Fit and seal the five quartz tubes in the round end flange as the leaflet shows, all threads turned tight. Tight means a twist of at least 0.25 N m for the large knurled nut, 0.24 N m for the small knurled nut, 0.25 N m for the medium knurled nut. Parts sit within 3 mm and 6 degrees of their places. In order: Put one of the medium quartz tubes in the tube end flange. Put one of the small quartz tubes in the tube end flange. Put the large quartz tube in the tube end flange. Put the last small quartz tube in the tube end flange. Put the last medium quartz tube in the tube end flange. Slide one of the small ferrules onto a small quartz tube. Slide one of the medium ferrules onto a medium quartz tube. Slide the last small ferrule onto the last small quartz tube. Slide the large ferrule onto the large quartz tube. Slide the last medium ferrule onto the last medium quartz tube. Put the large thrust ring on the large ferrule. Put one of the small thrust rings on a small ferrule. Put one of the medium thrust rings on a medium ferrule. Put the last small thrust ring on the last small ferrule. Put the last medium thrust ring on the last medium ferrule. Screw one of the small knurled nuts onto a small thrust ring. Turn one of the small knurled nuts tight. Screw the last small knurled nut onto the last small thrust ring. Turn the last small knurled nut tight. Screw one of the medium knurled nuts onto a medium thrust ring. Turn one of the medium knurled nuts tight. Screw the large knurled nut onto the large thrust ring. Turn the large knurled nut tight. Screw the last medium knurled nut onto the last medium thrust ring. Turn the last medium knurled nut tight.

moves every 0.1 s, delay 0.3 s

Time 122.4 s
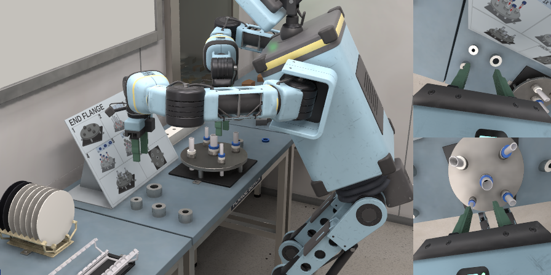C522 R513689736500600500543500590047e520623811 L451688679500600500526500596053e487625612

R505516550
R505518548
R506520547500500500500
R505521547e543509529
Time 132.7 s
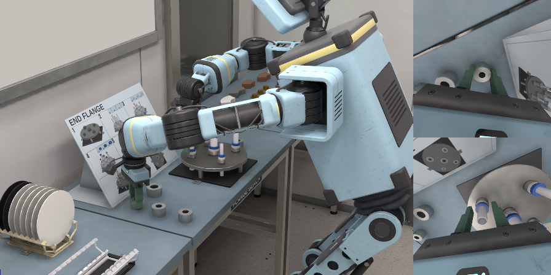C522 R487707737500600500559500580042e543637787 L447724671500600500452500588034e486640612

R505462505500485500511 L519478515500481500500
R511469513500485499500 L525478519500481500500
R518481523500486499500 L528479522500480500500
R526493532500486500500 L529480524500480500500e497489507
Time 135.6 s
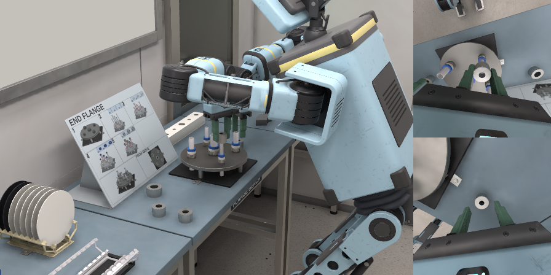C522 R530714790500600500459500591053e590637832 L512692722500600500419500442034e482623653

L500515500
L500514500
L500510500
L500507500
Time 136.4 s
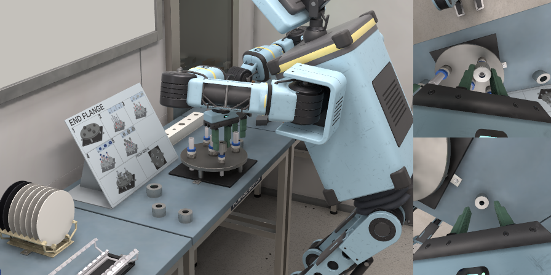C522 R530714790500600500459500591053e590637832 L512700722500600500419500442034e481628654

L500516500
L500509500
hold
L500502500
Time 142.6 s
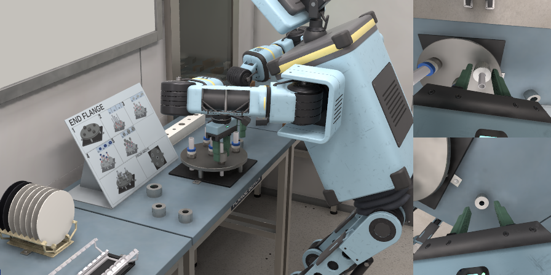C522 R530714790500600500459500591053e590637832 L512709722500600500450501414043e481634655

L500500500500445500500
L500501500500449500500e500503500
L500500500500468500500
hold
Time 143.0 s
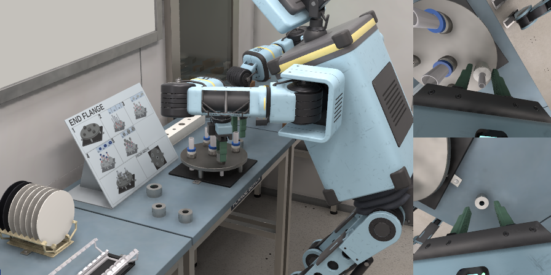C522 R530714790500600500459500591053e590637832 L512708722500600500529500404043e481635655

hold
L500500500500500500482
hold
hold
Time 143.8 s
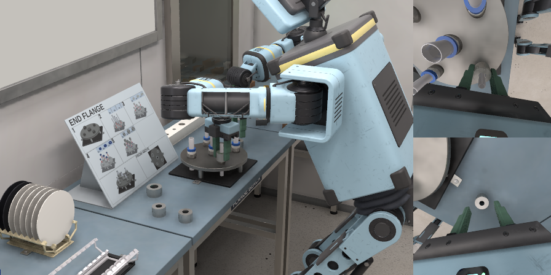C522 R530714790500600500459500591053e590637832 L512709722500600500571500430034e481636654

L500500500500553500500
L500500500500555500500e500494502
L500500500500555500500
L500500500500555500500
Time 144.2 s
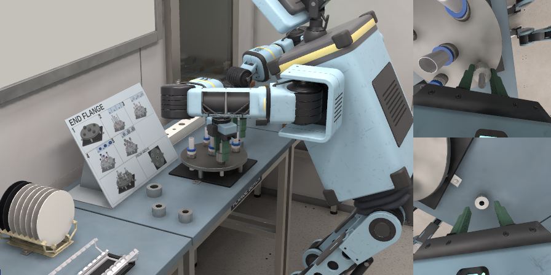C522 R530714790500600500459500591053e590637832 L512709722500600500544500410034e481636654

L500500500500555500500e500496500
L500500500500555500500
L500500500500556500500e500494501
L500500500500556500500
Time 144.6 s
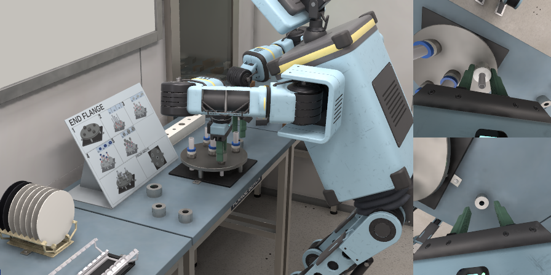C522 R530714790500600500459500591053e590637832 L512709722500600500464500407034e481634655

L500500500500555500500
L500500500500555500500e500496500
L500500500500556500500
L500500500500555500500
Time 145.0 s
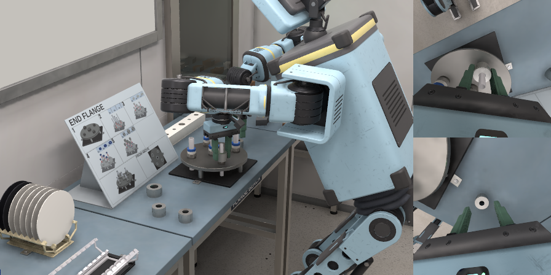C522 R530714790500600500459500591053e590637832 L512709723500600500407500463034e481632656

L500500500500555500500e500496501
L500500500500555500500
L499500500500555500500
L499500500500555500500e501496502
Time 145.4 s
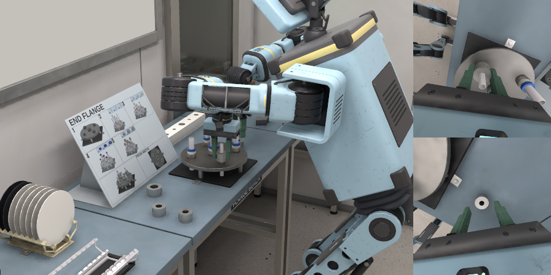C522 R530714790500600500459500591053e590637832 L512709723500600500410500543034e482631656

L499500500500555500500
L499500500500555500500
L499500500500555500500
L499500500500555500500e500496500
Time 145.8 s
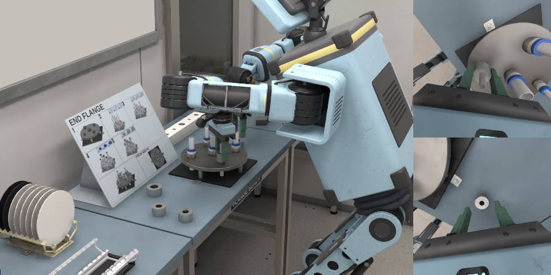C522 R530714790500600500459500591053e590637832 L512709722500600500470500595034e482630656

L499500500500555500500
L499500500500556500500
L499500500500555500500e500496500
L499500500500555500500
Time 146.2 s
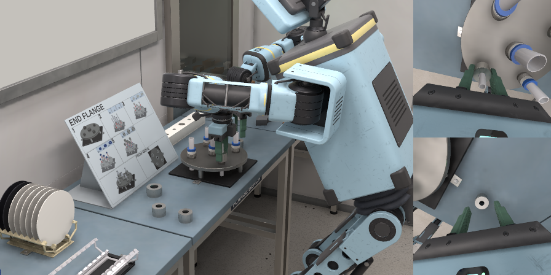C522 R530714790500600500459500591053e590637832 L512709722500600500550500587034e482629657

L499500500500555500500
L499500500500551500500
R500500500 L500500500500533500500
hold
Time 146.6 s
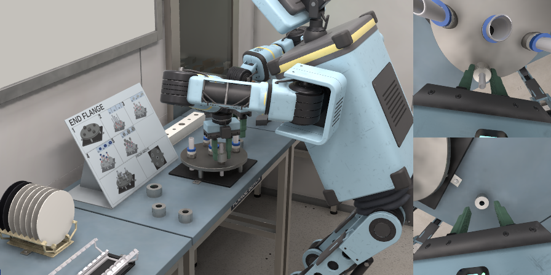C522 R530714790500600500459500591053e590637832 L512709722500600500598500522034e482628657

hold
hold
L500500500500500500510
L500500500500500500509
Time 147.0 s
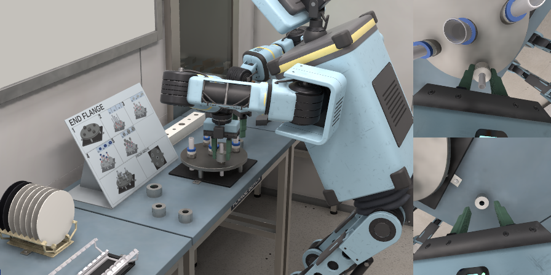C522 R530714790500600500459500591053e590637832 L512709722500600500596500473034e482628657

hold
hold
L500500500500488500500e501497502
L500500500500467500500
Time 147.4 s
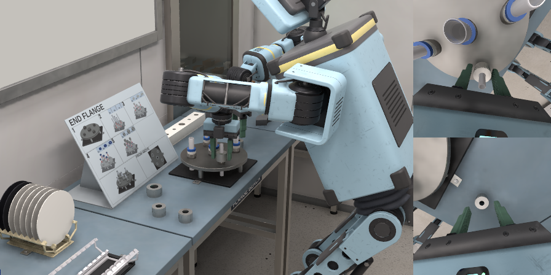C522 R530714790500600500459500591053e590637832 L512709722500600500596500473043e482628657

L500500500500452500500
L500501500500447500500e500502501
L500500500500446500500
L500500500500446500500
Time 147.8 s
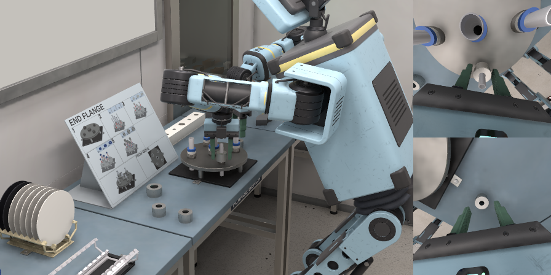C522 R530714790500600500459500591053e590637832 L512709722500600500600500505043e482627657

L500500500500446500500e500502500
L500500500500447500500
L500500500500446500500
L500500500500446500500e500502500
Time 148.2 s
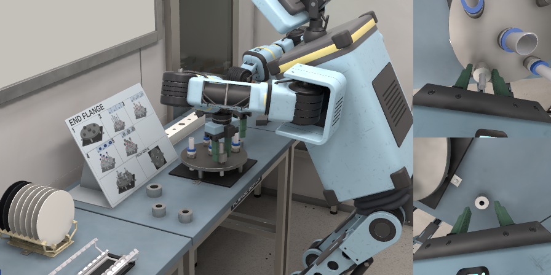C522 R530714790500600500459500591053e590637832 L512709722500600500566500576043e482629657

L500500500500446500500
L500500500500446500500
L500500500500446500500e499502497
L500500500500447500500
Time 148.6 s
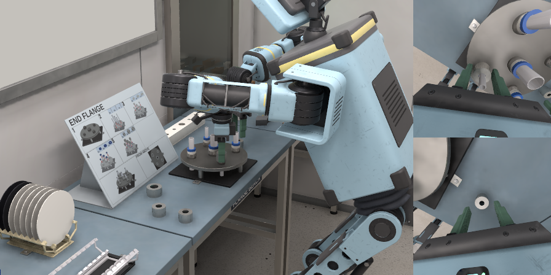C522 R530714790500600500459500591053e590637832 L512709722500600500491500600043e482630657

L500500500500446500500
L500500500500446500500e500502499
L500500500500446501500
L500500500500447501500
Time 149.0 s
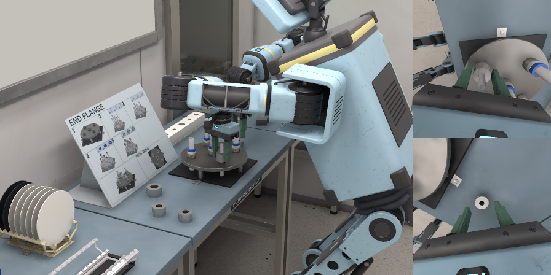C522 R530714790500600500459500591053e590637832 L512709722500600500422501562043e482631656

L501500500500447500500e500504500
L500500500500447500500
L500500500500446500500e500502500
L500500500500446500500
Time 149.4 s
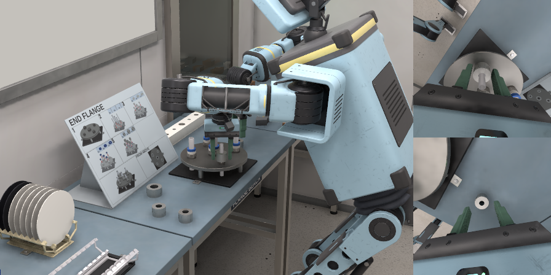C522 R530714790500600500459500591053e590637832 L512709722500600500401500487043e481632656

L500500500500446500500
L500500500500446500500e500503499
L500500500500446500500
L500500500500447500500
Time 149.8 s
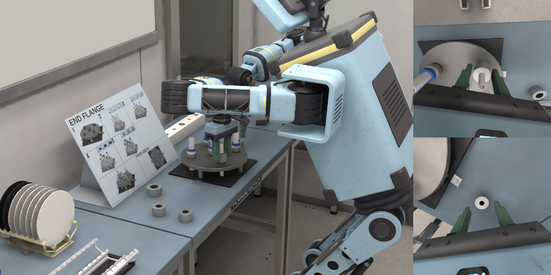C522 R530714790500600500459500591053e590637832 L512709722500600500441500419043e481633655

L500500500500459500500
L500500500500480500500
hold
hold
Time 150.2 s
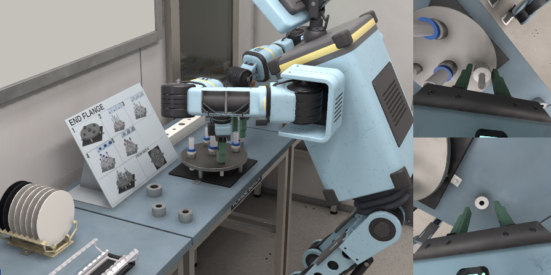C522 R530714790500600500459500591053e590637832 L512709722500600500515500401043e481636654

L500500500500500500482
hold
hold
hold
L500500500500512500500e500495502
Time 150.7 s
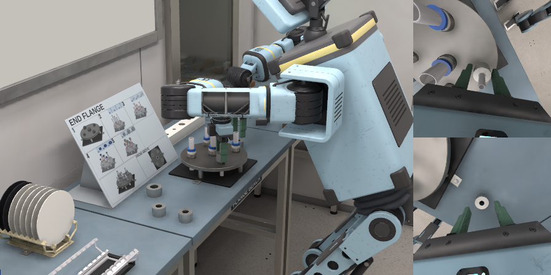C522 R530714790500600500459500591053e590637832 L512709722500600500525500403043e481636654

L500500500500533500500
L500500500500549500500
L500500500500553500500
L500500500500554500500e500493501
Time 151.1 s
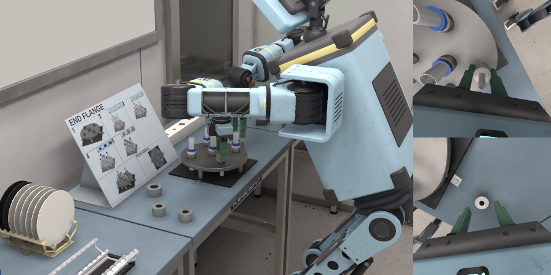C522 R530714790500600500459500591053e590637832 L512709722500600500519500402034e481636654

L500500500500554500500
L500500500500554500500
L500500500500553500500
L500500500500554500500e500495501
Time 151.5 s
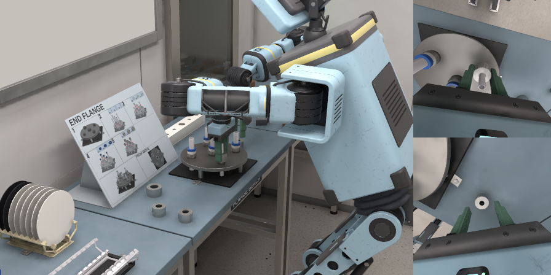C522 R530714790500600500459500591053e590637832 L512709722500600500446500416034e481634655

L500500500500554500500
L500500500500554500500
L500500500500554500500
L500500500500554500500e500495500
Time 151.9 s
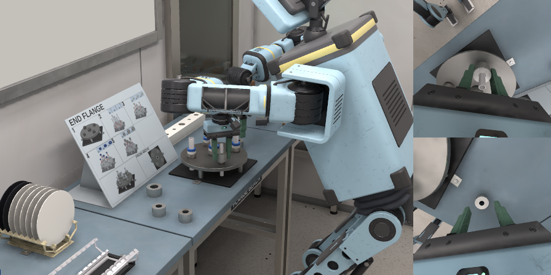C522 R530714790500600500459500591053e590637832 L512709722500600500402500481034e481632656

L500500500500553500500
L500500500500554500500
L500500500500554500500e500496501
L500500500500554500500
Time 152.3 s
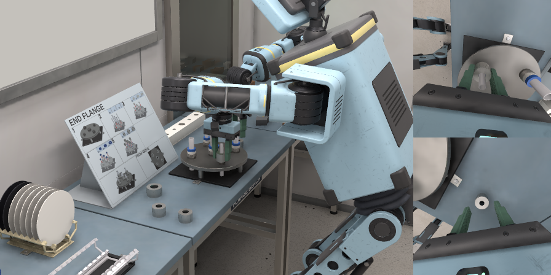C522 R530714790500600500459500591053e590637832 L512709722500600500418500558034e482631656

L499500500500554500500
L499500500500554500500e500497499
L499500500500554500500
L500500500500554500500
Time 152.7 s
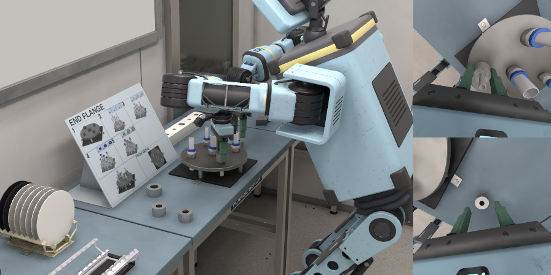C522 R530714789500600500459500591053e590637832 L512709722500600500485500599034e482630657

L500500500500553500500e500496500
L500500500500554500500
L500500500500554500500
L499500500500554500500
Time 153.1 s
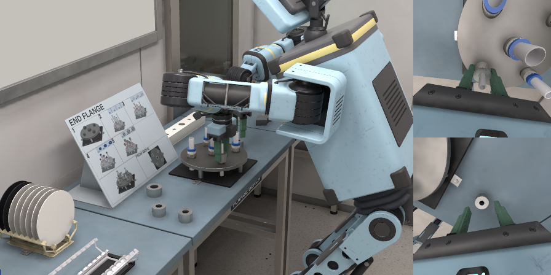C522 R530714790500600500459500591053e590637832 L512709722500600500561500579034e482629657

L500500500500553500500e501496503
L500500500500541500500
L500500500500521500500
hold
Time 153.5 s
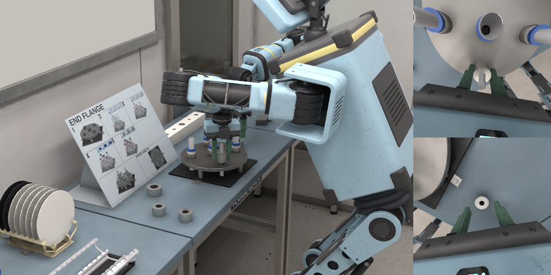C522 R530714790500600500459500591053e590637832 L512709722500600500599500510034e482628657

hold
L500500500500500500510
L500500500500500500509
hold
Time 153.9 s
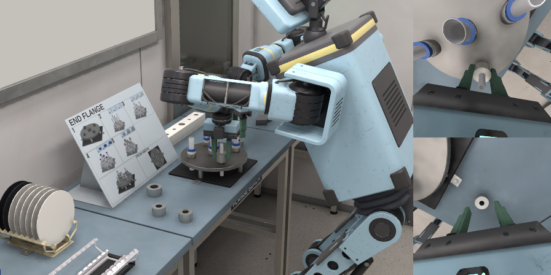C522 R530714790500600500459500591053e590637832 L512709722500600501596500473034e482627657

hold
R500501500 L500500500500496500500
R500506499 L500500500500478500500
R500512499 L500500500500458500500
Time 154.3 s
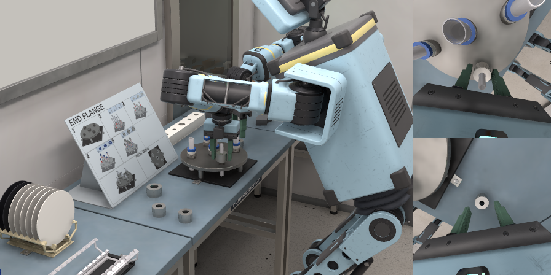C522 R530714790500600500459500591053e590637832 L512709722500600501596500473043e482627657

R500517499 L500500500500448500500e500501500
R500519500 L499500500500446500500
R500518500 L500500500500447500500
R500515500 L500500500500446500500e500502500
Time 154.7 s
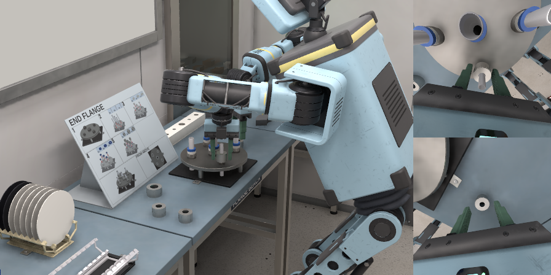C522 R530716789500600500459500591053e589639832 L512709722500600501600500505043e482628657

R500508500 L500500500500446500500
L500500500500446500500
L500501500500446499500e500502500
L500500500500447500500
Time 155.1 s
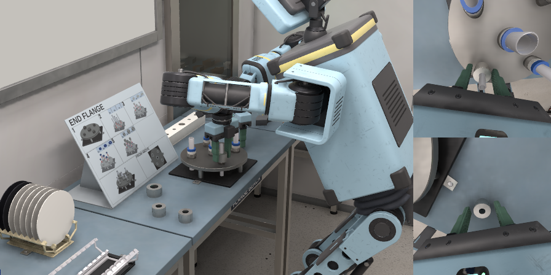C522 R530724789500600500459500591053e588642831 L512709722500600500565500576043e482629657

L500500500500446500500
L500500500500446500500
L500500500500446500500e500501500
L500500500500447500500
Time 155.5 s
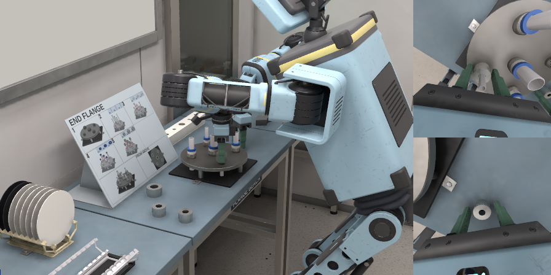C522 R530725789500600500459500591053e588643831 L512709722500600500491500600043e482629657

L500500500500446500500
L500500500500446500500
L500500500500447500500e500502500
L500500500500446500500
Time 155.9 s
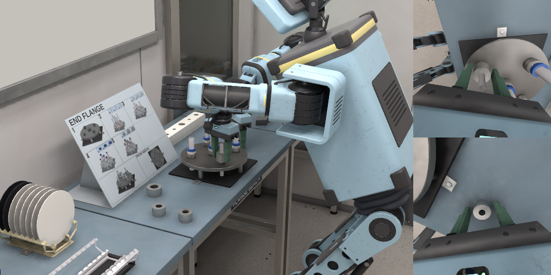C522 R530725789500600500459500591053e588643831 L512709722500600500422500562043e482631656

L500500500500446501500
L500500500500446501500e500502500
L500500500500447500500
L501500500500446500500
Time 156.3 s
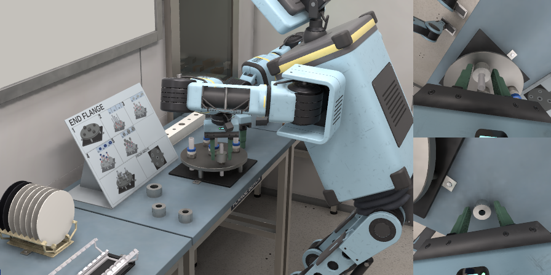C522 R530725789500600500459500591053e588643831 L512709723500600500401501487043e481632656

L500500500500446500500e500504499
L500500500500447500500
L500500500500447500500
L500500500500450500500e500503499
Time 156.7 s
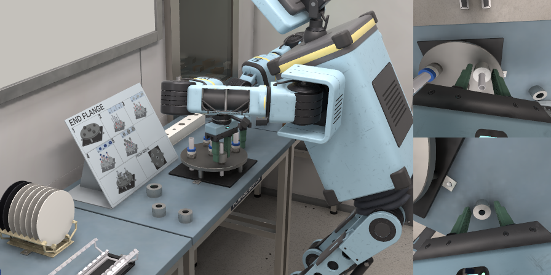C522 R530725789500600500459500591053e588643831 L512709722500600500441500419043e481634655

L500500500500469500500
L500500500500489500500
hold
L500500500500500500482
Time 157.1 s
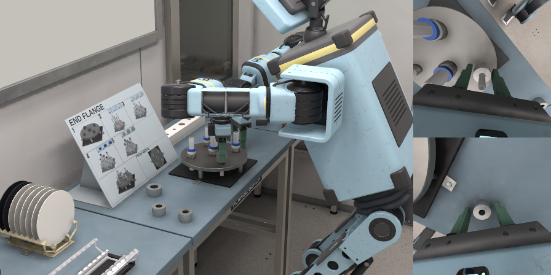C522 R530725789500600500459500591053e588643831 L512709722500600500515500401043e481636655

hold
hold
hold
L500500500500504500500
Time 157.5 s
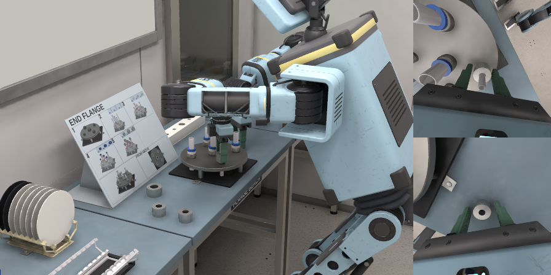C522 R530725789500600500459500591053e588642831 L512709722500600500525500403041e481636655

L500500500500523500500
L500500500500543500500
L500500500500552500500e500494502
L500500500500554500500
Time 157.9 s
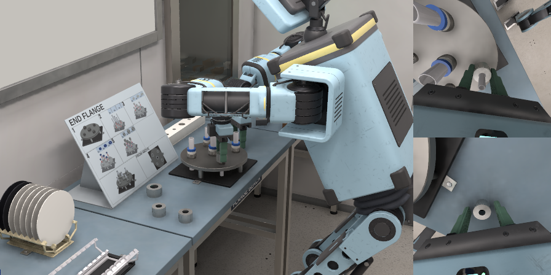C522 R530725789500600500459500591053e588642831 L512709722500600500523500403034e481636655

L500500500500555500500
L500500500500555500500
L500500500500554500500e500493501
L500500500500554500500
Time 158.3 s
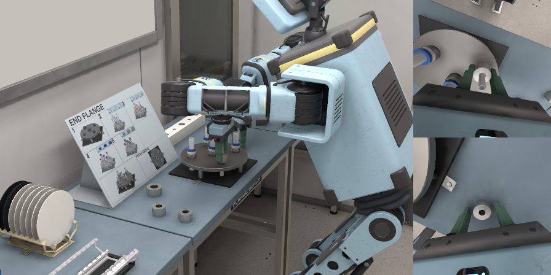C522 R530725789500600500459500591053e588643831 L512709722500600500454500411034e481634655

L500500500500554500500
L500500500500555500500
L500500500500555500500e500495501
L500500500500554500500
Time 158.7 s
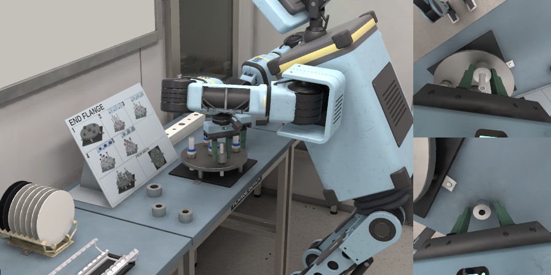C522 R530725789500600500459500591053e588643831 L512709722500600500404500473034e481632656

L500500500500554500500
L500500500500555500500
L500500500500555500500e500495500
L499500500500555500500
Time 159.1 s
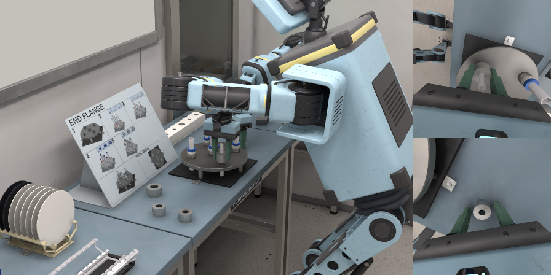C522 R530725789500600500459500591053e588643831 L512709723500600500414500551034e481631656

L499500500500555500500
L499500500500553500500e500496500
L499500500500549500500
L500500500500544500500
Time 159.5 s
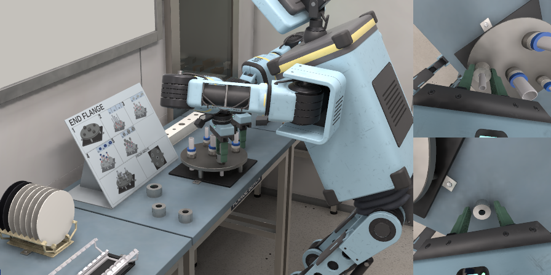C522 R530725789500600500459500591053e588643831 L512709722500600500479500598034e482630656

L501500499500541500500
L501500499500542500500
L501500499500542500500e501496502
L500500499500538500500
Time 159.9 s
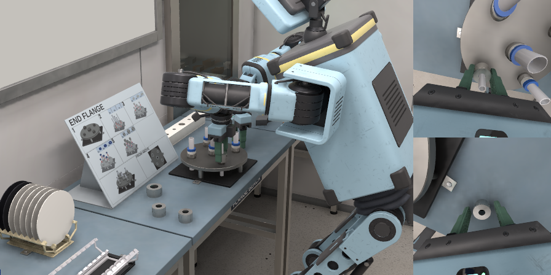C522 R530725789500600500459500591053e588643831 L512709723500600500548500588034e482629657

L500500500500524500500
hold
hold
hold
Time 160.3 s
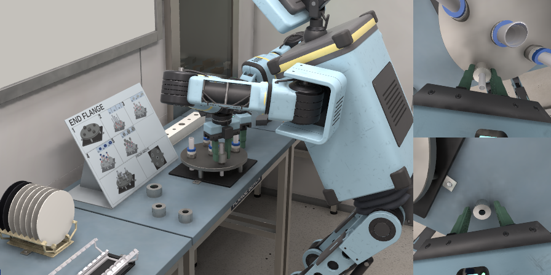C522 R530725789500600500459500591053e588642831 L512709723500600500588500547035e482628657

R500500500500500500472 L500500500500501500510
L500500500500501500508
hold
hold
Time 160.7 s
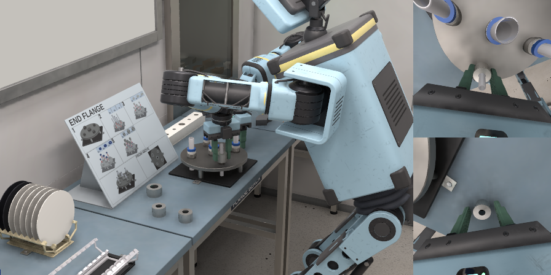C522 R530725789500600500459500591053e588642831 L512709723500600500592500540034e482628657

hold
hold
R500496500500499500500 L500496500500496500500
R499488500 L500489500500489500500
R497477497500498500500 L499479499500483500500
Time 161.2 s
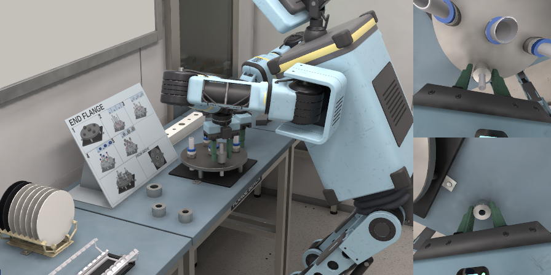C522 R530725789500600500459500591034e588642831 L512709723500600500592500539042e482628657

R493467493500497500500 L499470500500481500500
R487461487 L499467499500481500500
R481462482500498500500 L498470497500482500500e502480493
R477465478501497500500 L492476489500482500516
